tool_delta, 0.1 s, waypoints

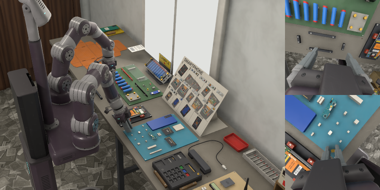R -70 1334 1570, 38 92 -10, -23 0 -97, 19. L -199 1220 1922, 0 100 0, 46 0 -89, 94. Base. Camera 1354, 0 58 82, 100 0 0

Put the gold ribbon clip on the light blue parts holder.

R500500498500499500500 L500500500500500500500 B500500500
